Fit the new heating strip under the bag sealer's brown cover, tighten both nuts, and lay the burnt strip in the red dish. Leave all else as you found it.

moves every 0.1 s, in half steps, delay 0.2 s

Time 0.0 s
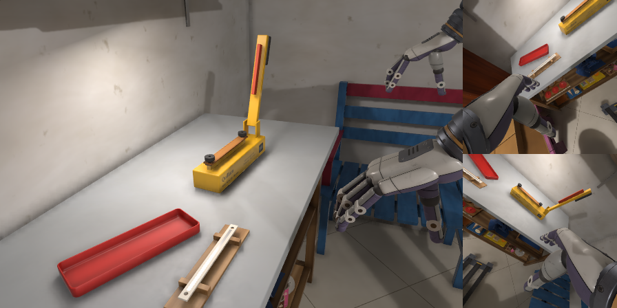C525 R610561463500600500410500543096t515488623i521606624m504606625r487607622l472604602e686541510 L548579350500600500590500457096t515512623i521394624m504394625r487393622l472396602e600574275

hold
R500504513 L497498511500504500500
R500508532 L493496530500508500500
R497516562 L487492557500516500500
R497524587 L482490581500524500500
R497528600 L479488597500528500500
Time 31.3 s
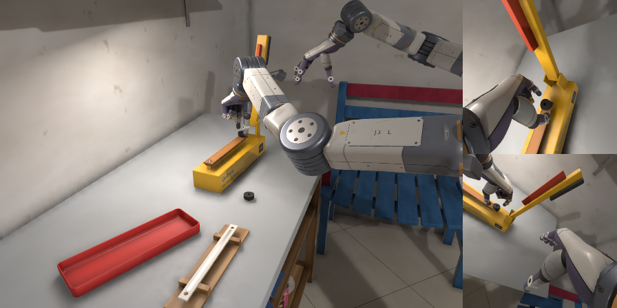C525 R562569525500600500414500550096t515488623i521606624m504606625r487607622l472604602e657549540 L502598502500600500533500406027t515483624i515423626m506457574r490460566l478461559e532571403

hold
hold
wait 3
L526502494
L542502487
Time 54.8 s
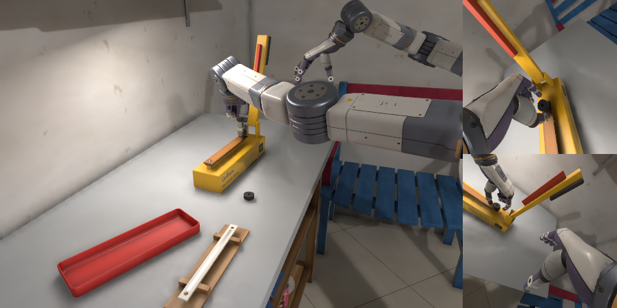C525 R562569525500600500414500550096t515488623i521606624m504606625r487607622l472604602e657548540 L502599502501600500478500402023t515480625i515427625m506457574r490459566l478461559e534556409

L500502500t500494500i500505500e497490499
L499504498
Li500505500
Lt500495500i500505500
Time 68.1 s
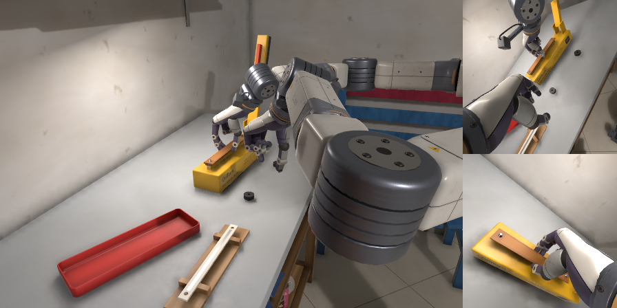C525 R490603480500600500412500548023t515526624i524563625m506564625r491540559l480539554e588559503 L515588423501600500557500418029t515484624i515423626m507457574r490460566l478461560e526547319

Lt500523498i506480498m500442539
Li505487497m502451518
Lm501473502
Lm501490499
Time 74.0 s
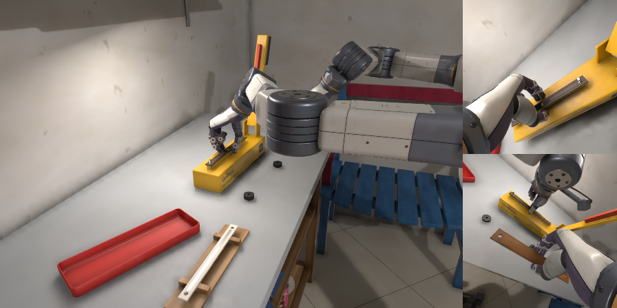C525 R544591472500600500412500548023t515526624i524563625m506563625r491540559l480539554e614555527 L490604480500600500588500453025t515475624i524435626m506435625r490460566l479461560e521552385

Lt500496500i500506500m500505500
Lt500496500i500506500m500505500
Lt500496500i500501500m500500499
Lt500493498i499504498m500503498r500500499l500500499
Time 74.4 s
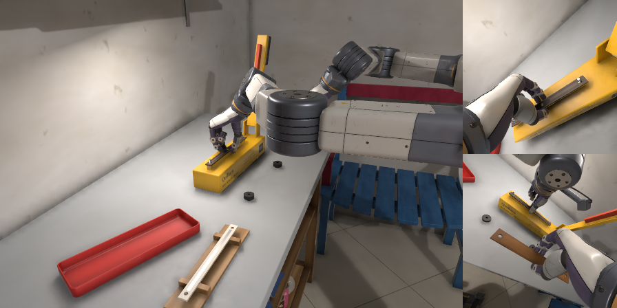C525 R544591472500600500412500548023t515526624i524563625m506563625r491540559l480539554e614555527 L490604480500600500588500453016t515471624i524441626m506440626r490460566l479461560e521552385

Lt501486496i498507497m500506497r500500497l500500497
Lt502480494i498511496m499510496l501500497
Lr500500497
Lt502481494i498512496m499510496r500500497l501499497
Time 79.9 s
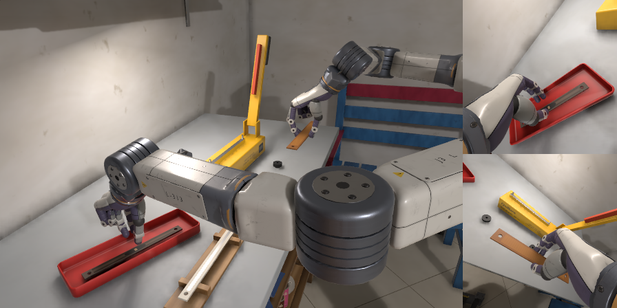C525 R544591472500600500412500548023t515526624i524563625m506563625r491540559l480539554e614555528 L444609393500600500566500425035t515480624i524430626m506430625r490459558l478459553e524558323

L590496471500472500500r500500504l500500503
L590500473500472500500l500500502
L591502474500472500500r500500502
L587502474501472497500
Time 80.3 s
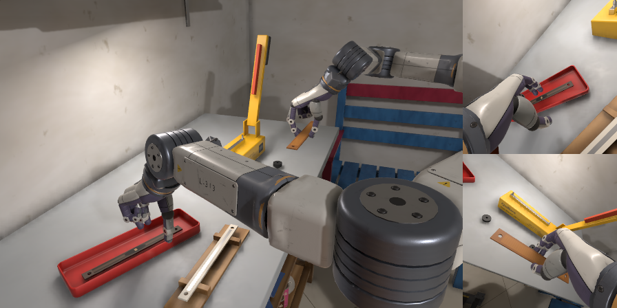C525 R544591472500600500412500548023t515526624i524563625m506563625r491540559l480539554e614555528 L460606388499600500578501438060t515491624i524416626m506416625r490459564l478460557e533556308

L581502476501472497500r500500502l500500501
L569506479499476498500
L555510486500484500500
L533518490499492498500l501501501
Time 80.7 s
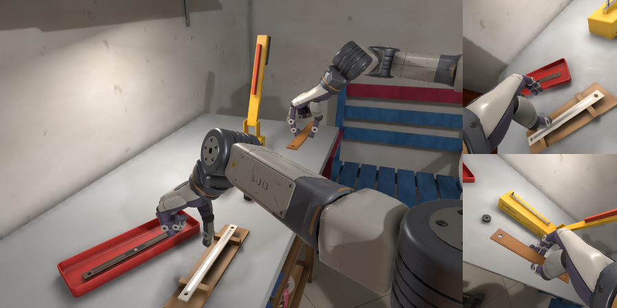C525 R544591472500600500412500548023t515526624i524563625m506563625r491540559l480539554e614555528 L477607383499600500589501454060t515491624i523415626m506416625r490460566l478460559e540556299

L516524496
L504520498
L500508500
hold
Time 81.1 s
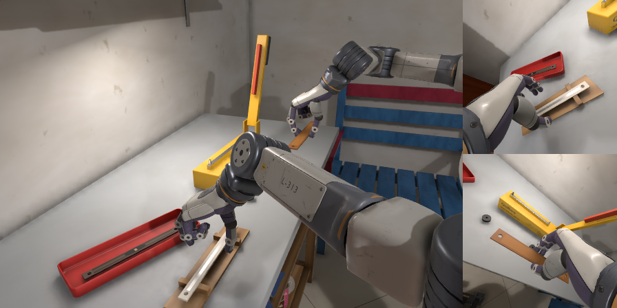C525 R544591472500600500412500548023t515526624i524563625m506563625r491540559l480539554e614555528 L483610381500600500591500459060t515491624i523415626m506416625r490459566l479461560e542556297

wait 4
L498504501t500495500i500504500m500505500
L499510503
L499518503503500501500i500504500m500505500
L499524503t500496500i500505500m500505500e496494502
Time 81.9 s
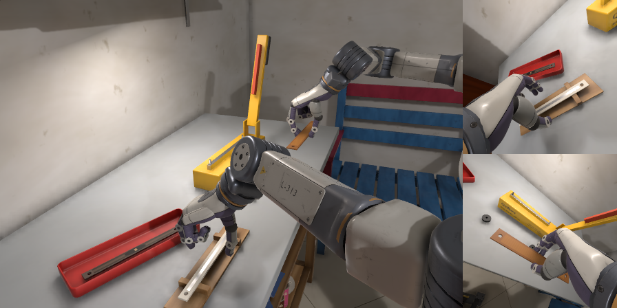C525 R544591472500600500412500548023t515526624i524563625m506563625r491540559l480539554e614555528 L482611381500600500591500459056t515489625i523417626m506418626r490459566l479461560e542556297

L500524500t500496500i500505500m500505500e499498503
L500520500500500500500t500496500i500505500m500505500
L500518500t500496500i500506500m500505500
L500514500t500496500i500506500m500505500
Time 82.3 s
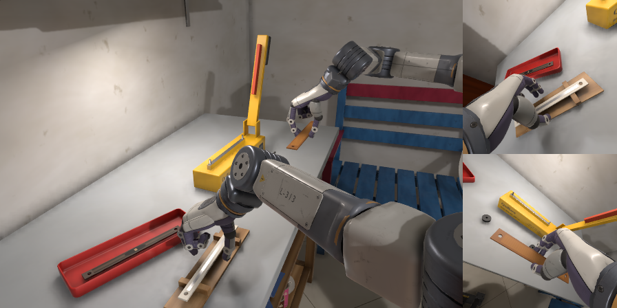C525 R544591472500600500412500548023t515526624i524563625m506563625r491540559l480539554e614555528 L482615382500600501591501459045t515484625i523423626m506424625r490459566l479461560e542556297

Lt500496500i500506500m500505500
L500502500t500496500i500506500m500505500
Lt500495500i500506500m500505500
Lt500495500i500506500m500505500
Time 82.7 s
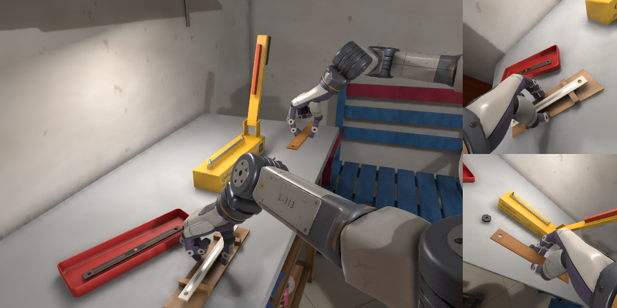C525 R544591472500600500412500548023t515526624i524563625m506563625r491540559l480539554e614555528 L482618382500600501591500459034t515480625i523430626m506430625r490459566l479461560e542557297

Lt500495500i500506500m500505500
Lt500495500i500506500m500505500
Lt500495500i500506500m500505500
Lt500495500i500506500m500505500
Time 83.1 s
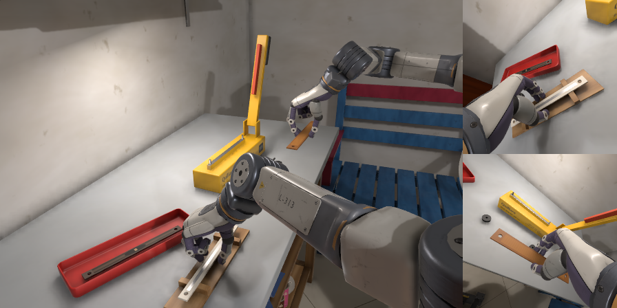C525 R544591472500600500412500548023t515526624i524563625m506563625r491540559l480539554e614555528 L482618382500600501591500459022t515474625i523437626m506436626r490459566l479461560e542557297

Lt500495500i500507500m501505500
Lt500500499i500501499m500506499
Lt500493498i499504498m500502498
Lt501485496i499507497m499504497r500500497l500499498
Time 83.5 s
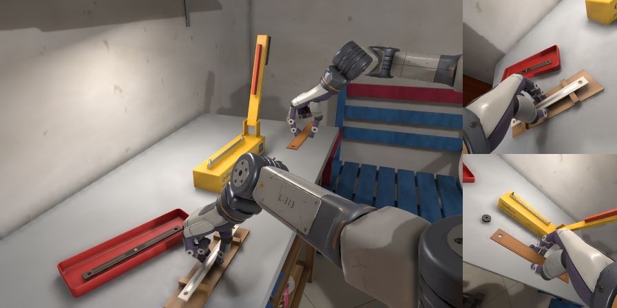C525 R544591472500600500412500548023t515526624i524563625m506563625r491540559l480539554e614555528 L482617382500600501591500459015t515472625i524442627m506441626r490459566l479461560e542557297

Lt502477493i498510496m500506496l501500497
Lt502477493i498511496m500509496
Lr500500497l501500497
hold
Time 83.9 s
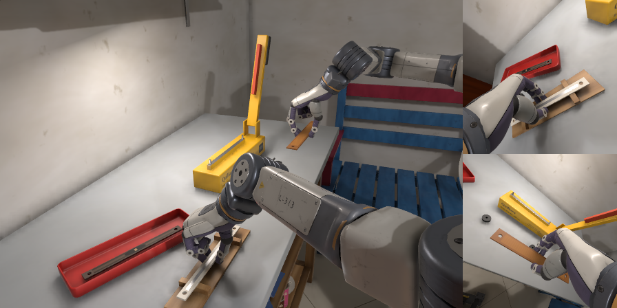C525 R544591472500600500412500548023t515526624i524563625m506563625r491540559l480539554e614555528 L482618382500600501591500459013t515470624i524442626m506441625r490459564l479461557e542557297

Lt503479493r500500497l500500497
Lr499500497l500500498
hold
Ll501501500
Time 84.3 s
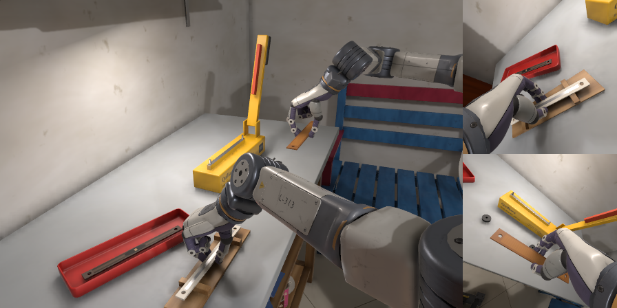C525 R544591472500600500412500548023t515526624i524563625m506563625r491540559l480539554e614555528 L482618382500600501591500459012t515470624i524443626m507441625r491460560l479461554e542557297

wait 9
L500492500
L500480500
L500460500
L500440500
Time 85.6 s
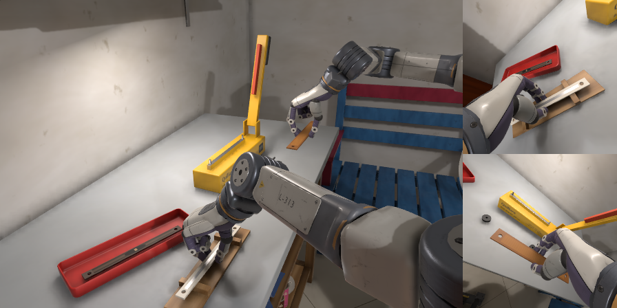C525 R544591472500600500412500548023t515526624i524563625m506563625r491540559l480539554e614555528 L482616382500600500591500459012t515470624i524443626m507441625r490460559l479462554e542556297

L500416500
L502400506
L503410533
L507434567500502500500
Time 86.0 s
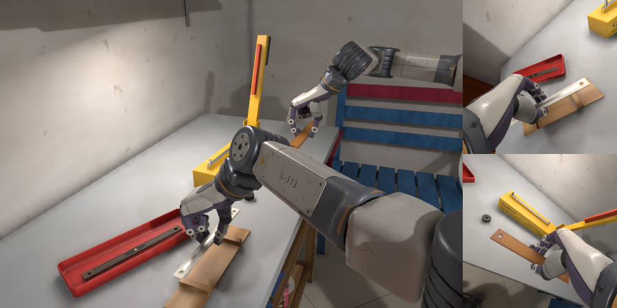C525 R544591472500600500412500548023t515526624i524563625m506563625r491540559l480539554e614555528 L482601382500600501591501459012t515470624i524443626m507441625r490460559l479462554e542554297

Re501500502 L506464595e442486568
L507486610500502500500
L508498616500502500500
L510500617500502500500
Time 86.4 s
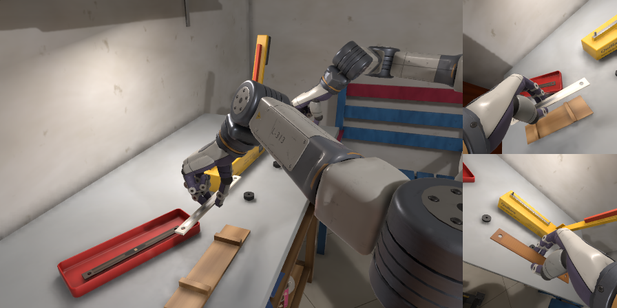C525 R544591472500600500412500548023t515526624i524563625m506563625r491540559l480539554e614555528 L483592398500600501591501458012t515470624i524443626m507441625r490460559l479462554e532552308

L510500615500504500500
L510500615e457494599
L510500615500502500500e463492607
L510498615500502500500e470492604
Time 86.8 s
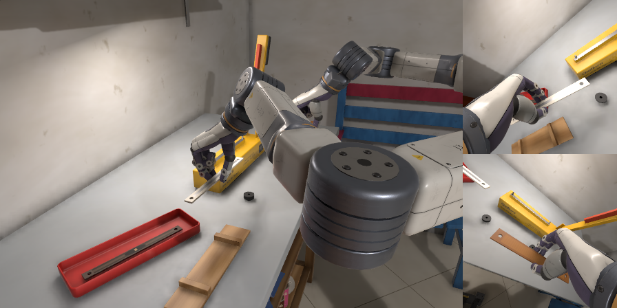C525 R544591472500600500412500548023t515526624i524563625m506563625r491540559l480539554e614555528 L485592421500600500590500456012t515470624i524443626m507441625r490460559l479462554e522551328

L507500614e477494610
L508498616501502502500
L510500615501502502500
L510500615500504500500
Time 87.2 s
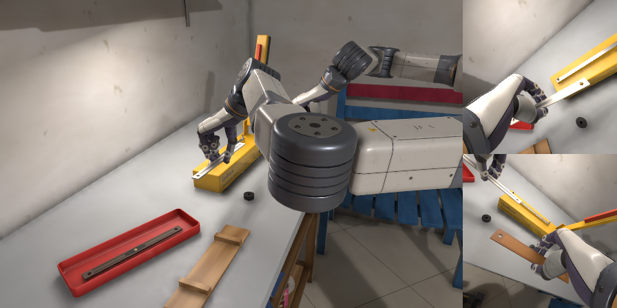C525 R544591472500600500412500548023t515526624i524563625m506563625r491540559l480539554e614555528 L487592444500600500589500455012t515470624i524443626m507441625r490460559l479462554e517550349

L510500615
L509500613e514494609
L508504607501502502500
L508510590
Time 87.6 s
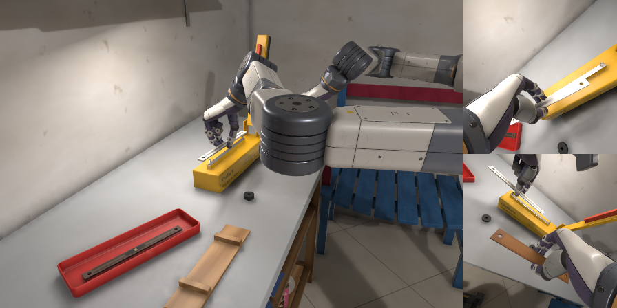C525 R544591472500600500412500548023t515526624i524563625m506563625r491540559l480539554e614555527 L489592467501600500588499453012t515470624i524443626m507441625r490460559l479462554e518550372

L505522559503502501500
L501530528
L498524505
hold
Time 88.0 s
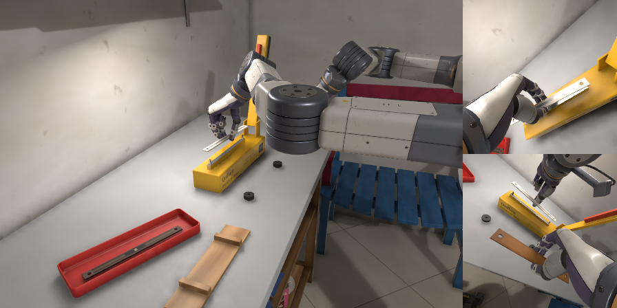C525 R544591472500600500412500548023t515526624i524563625m506563625r491540559l480539554e614555527 L490596480500600500588500452012t515470624i524443626m507441625r490460559l479462554e521552385

hold
L502500499
hold
hold
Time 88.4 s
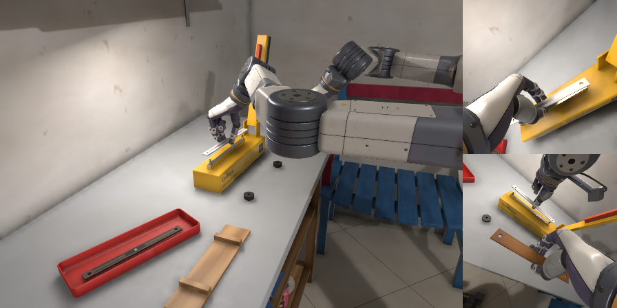C525 R544591472500600500412500548023t515526624i524563625m506563625r491540559l480539554e614555528 L490597480500600501588501452012t515470624i524443626m507441625r490460559l479462554e521552384

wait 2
L500500500
L500504500500496500500
L498508501500492500500
L500512500500492500500
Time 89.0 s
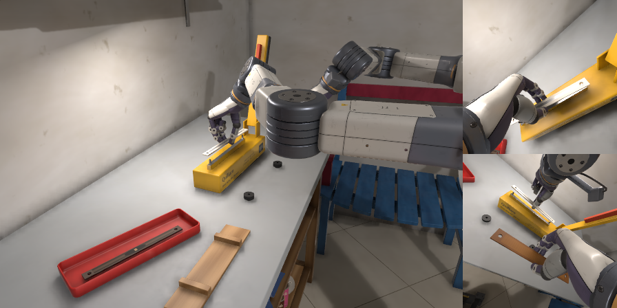C525 R544591472500600500412500548023t515526624i524563625m506563625r491540559l480539554e614555528 L490597480500600501588501453012t515470624i524443626m507441625r490460559l479462554e521553384

L500512500500494500500
L500512500500496500500
L500512500
L500512500
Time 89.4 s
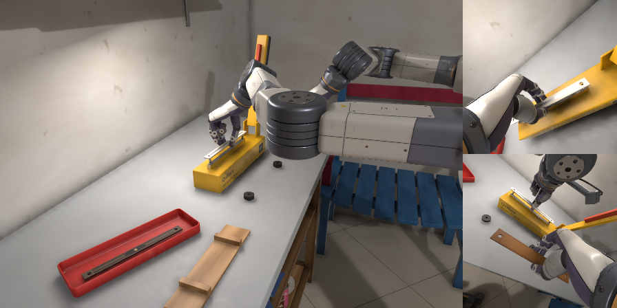C525 R544591472500600500412500548023t515526624i524563625m506563625r491540559l480539554e614555528 L490600480500600501590501457012t515470624i524443626m507441625r490460559l479462554e521554385

L500512500
L500512500
L500512500
L500512500
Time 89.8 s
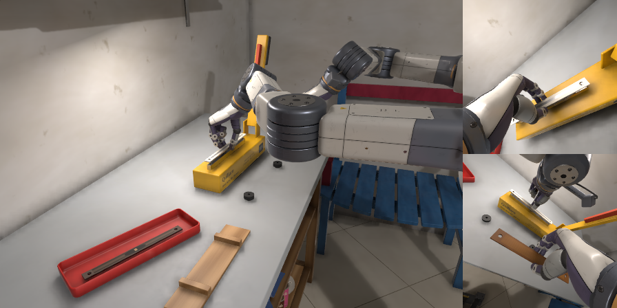C525 R544591472500600500412500548023t515526624i524563625m506563625r491540559l480539554e614555528 L490602480500600501590501457012t515470624i524443626m507441625r490460559l479462554e521555385

L500512500
hold
hold
hold
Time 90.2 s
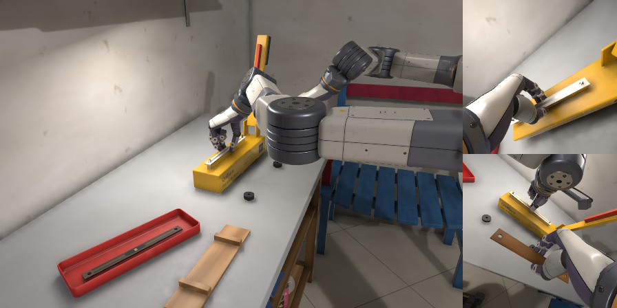C525 R544591472500600500412500548023t515526624i524563625m506563625r491540559l480539554e614555528 L490604480500600501590501457012t515470624i524443626m507441625r490460559l479462554e521556385

Lt502484495i498508497m499507497l500501500
L500498500t501495499i499503499m500502499l500500501
Lt500501500i500499500m500499500l500499500
L500494500t500503500i500497500m500497500l500499500
L500478500t500505500i500495500m500495500e500484500
L500458496t500515499i501480499m500483499r500500502l500500502e498474494
L495442478500506500500t500512500i500483500m500485500r500500504l501501502e492468475
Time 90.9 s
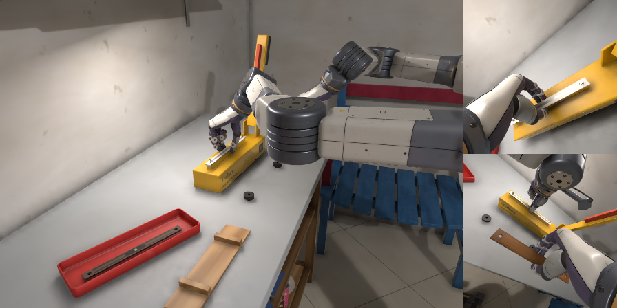C525 R544591472500600500412500548023t515526624i524563625m506563625r491540559l480539554e614555528 L490603480500600501590501457019t515473625i524439626m507438625r490460559l479461554e521555385

L488440455500514500500t500507500i500488500l501500502e484474448
L477454425500522500500r500499503l501500502e479480413
L472476403499528498500t500499500r500500502
R491500499 L470490393499532498500m499500500r500500502l500500502
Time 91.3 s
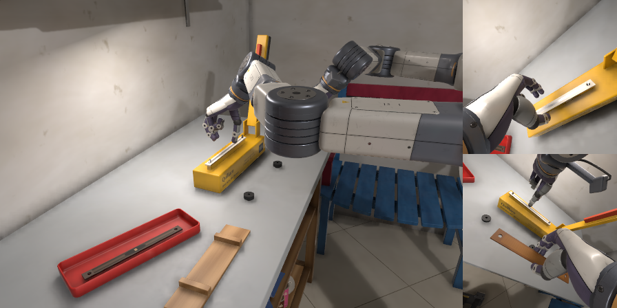C525 R544591472500600500412500548023t515526624i524563625m506563625r491540559l480539554e614555528 L488592472499600501587501450045t515484625i524423626m507424625r490460563l479462556e518550376

R479498502 L470492393500534500500r500500502
R459500506 L469492391498534501500r500500502
R439502509 L470492393498532501500l500499501
R414504512 L473492401499530498500
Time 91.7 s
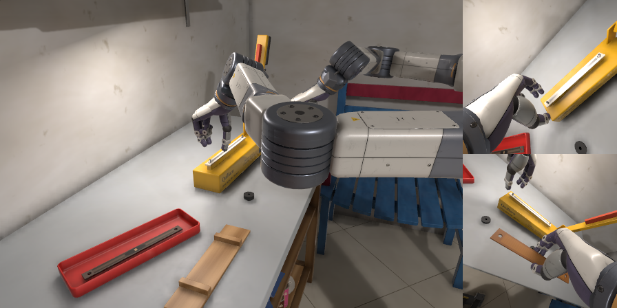C525 R540591473500600500412500548023t515526624i524563625m506563625r491540559l480539554e612555527 L482590451499600500573501432045t515483624i524423626m506424625r490459565l479462558e517551353

R394504517 L476494412499526498500e512502421
R385502516 L480496432500520500500e512498441
R381502518 L486496452500516500500
R381502518 L493498473
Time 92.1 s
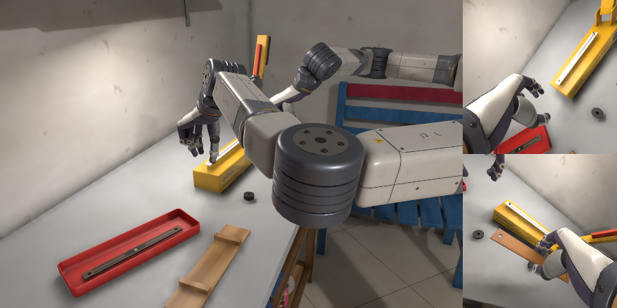C525 R521591475501600500412501548023t515526624i524563625m506563625r491540559l480539554e604554520 L477589434500600500560500420045t515483624i524423626m506424625r490460566l478461559e519552337

R383504517
R391510516
R409516515
R439524510
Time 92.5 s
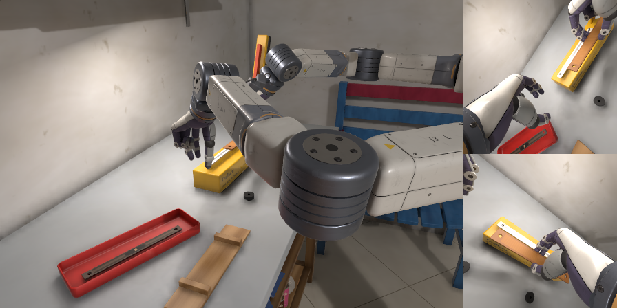C525 R498592479501600500412501548023t515526624i524563625m506563625r491540559l480539554e592553508 L476588430500600500557500418045t515483624i524423626m506424625r490460566l478461559e520552334

R469532504
R490524502
R498512501
hold
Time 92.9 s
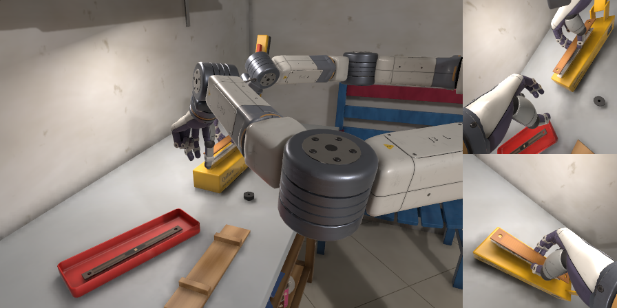C525 R490597480501600500412501548023t515526624i524563625m506563625r491540559l480539554e588555503 L476588430500600500557500418045t515483624i524423626m506424625r490460566l478461559e520552334

R501500497
hold
hold
hold
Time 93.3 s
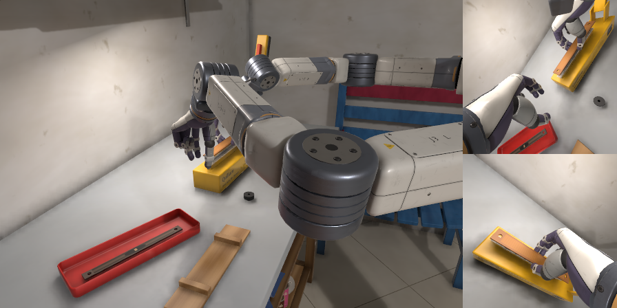C525 R490598480500600500412500548023t515526624i524563625m506563625r491540559l480539554e588555503 L476588430500600500557500418045t515483624i524423626m506424625r490460566l478461559e520552334

R500502500
R498506501
R499508503e503512501
R498510501
R500510500
R500510500
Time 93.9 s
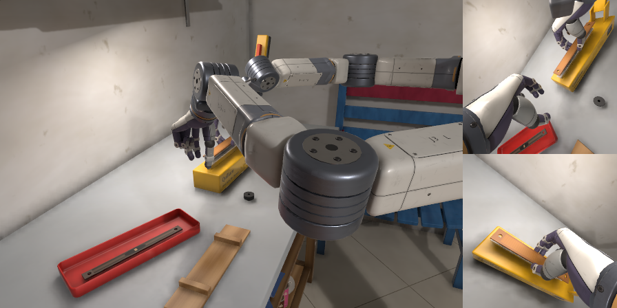C525 R490599480500600500412500548023t515526624i524563625m506563625r491540559l480539554e588557503 L476588430500600500557500418045t515483624i524423626m506424625r490460566l478461559e520553334

R502510499 L500500500
R500510500
R500510500
R500512500
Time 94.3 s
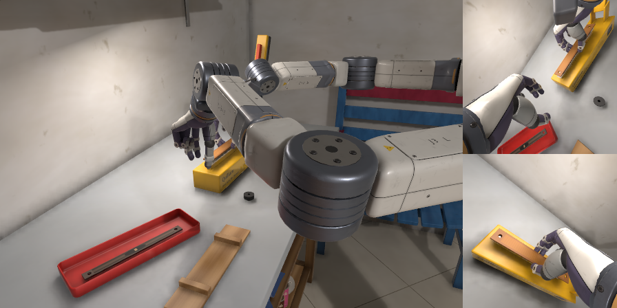C525 R490601480500600500412500548023t515526624i524563625m506563625r491540559l480539554e588558503 L476588430500600500557500418045t515483624i524423626m506424625r490460566l478461559e520553334

R500510500
R500504500
hold
hold
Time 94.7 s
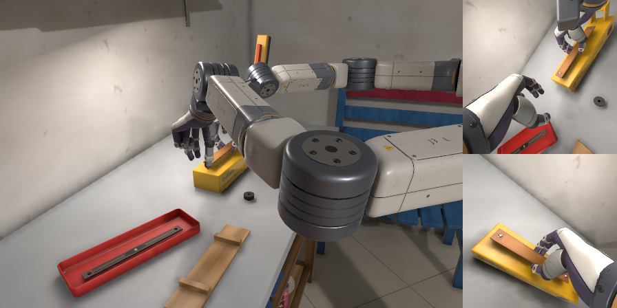C525 R490603480500600500412500548023t515526624i524563625m506563625r491540559l480539554e588559503 L476588430500600500557500418045t515483624i524423626m506424625r490460566l478461559e520553334

Li499499500m500501500
Lt500507501i498492501m500509497
Lt500517501i495481501m499525480
Lt500525499i494475498m500531459
Lt501523498i494480497m500521459
Lt500514497i495489497m501509473
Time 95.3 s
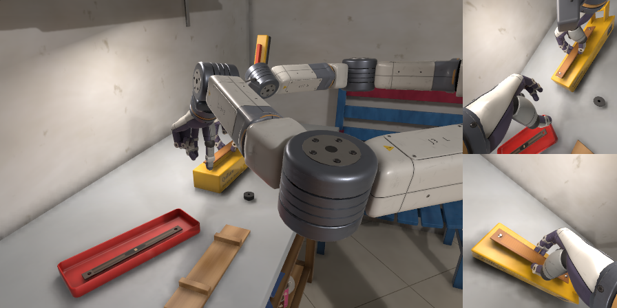C525 R490603480500600500412500548023t515526624i524563625m506563625r491540559l480539554e588559503 L476588430500600500557500418056t515498626i520405627m505448605r490460566l478461559e520553334

Lm501501488
Lm500501494
Lt500501500m500500496
Rt502516496i499491497m500493497l500499500 Lt500490502i500505502
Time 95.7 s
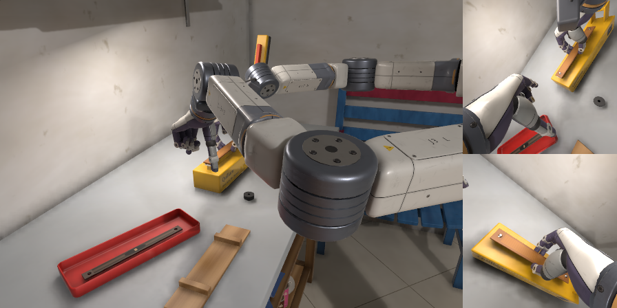C525 R490603480500600500412500548023t515526624i524563625m506563625r491540559l480539554e588559503 L476588430500600500557500418071t515511623i515394624m506456577r490460566l478461559e520553334

Rt500505499i500497499m500498499l500499500 Lt500482502i500511502
R500498500t500499500i500501500m500501500l500501500 Lt500484501i500511501
Rt500497500i500503500m500503500l500501500 Lt500490500i500512500
R500494500t500495500i500505500m500505500 Lt500501500i500502500m500500499
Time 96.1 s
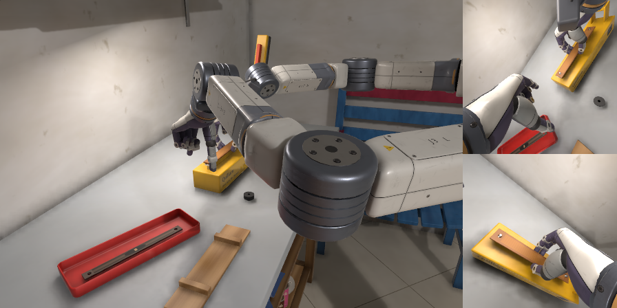C525 R490603480500600500412500548025t515524625i524564625m506564625r491540559l479538554e588559503 L476588430500600500557500418051t515497625i515405626m506456575r490460566l478461559e520553334

R500478500t500490500i500513500m500512500r500500503l500500502 Lt500490500i500511501m500500498r500500498l501500499
R503460501t500494500i500511500m500510500r500500504 Lt500496500i500503500m500500499r500501500l501500500
R522442510t500497500i500507500r500499503l500501504 Lt501488499i501511500m500500498r500500498l500500499
R544436523t500501500r500500502l500500503 Lt501485498i501514499m500500497r500500497l500500498
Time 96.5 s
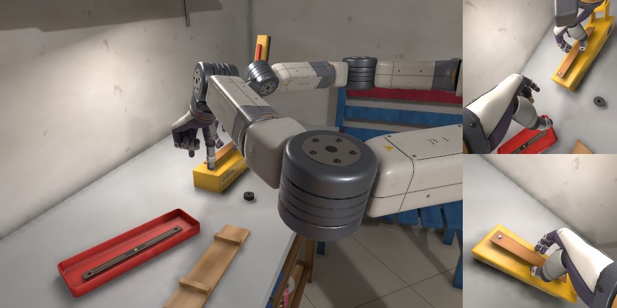C525 R490599480500600500412500548043t515516625i524575625m506574625r491540561l479539555e588557503 L476588430500600500557500418039t515490625i515414626m506456573r490460565l479461559e520553334

R569444540r500500502l500500503 Lt500505500i500498500m500500501r500500501l500500501
R586460548 L504500505r500500502
R592470552r500500502l500500502 L516502517500496500500r500500502
R592472552r499500502 L532504534500492500500r500500501
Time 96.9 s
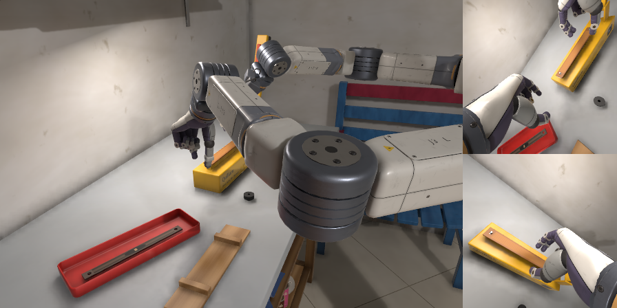C525 R502588487499600500412499548044t515517625i524576625m506576625r491540564l479539559e597552514 L476588430500600500557500418037t515488625i515416626m506456573r490460565l479461559e520553334

R591472557 L553506558500486500500e491488536
R591472561 L569508577498482501500
R586470566r500501501e582500550 L580508586498480501500
R582468570 L583510589500480500500
